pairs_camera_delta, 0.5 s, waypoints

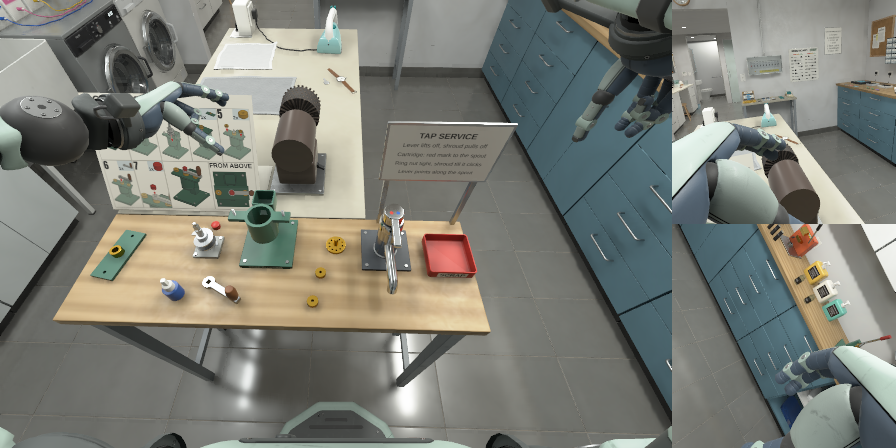R 329 -116 359, 0 66 75, 97 -18 15, 56, tips 13 6 105, 20 74 106, 5 74 105, -8 34 55. L -181 -157 456, 73 19 65, 10 92 -39, 81, tips 13 11 103, 20 -89 104, 5 -89 105, -8 -34 55. Base. Head 0 53. Camera 645, 0 -60 -80

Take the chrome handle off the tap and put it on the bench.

R: position x=-58 y=+19 z=+46 rotation rx=-15.6 ry=-23.9 rz=-23.3 grip=+3 thumb thumb_x=+0 thumb_y=-3 thumb_z=+0 index index_x=+0 index_y=+1 index_z=+0 middle middle_x=+0 middle_y=+1 middle_z=+0 ring ring_x=+0 ring_y=-1 ring_z=+0 | L: position x=+0 y=+0 z=+0 rotation rx=+0.1 ry=+0.0 rz=+0.0 thumb thumb_x=+0 thumb_y=+0 thumb_z=+0 index index_x=+0 index_y=+0 index_z=+0 middle middle_x=+0 middle_y=+0 middle_z=+0 ring ring_x=+0 ring_y=+0 ring_z=+0 | base forward=+0 left=+0 turn_left=+0.0
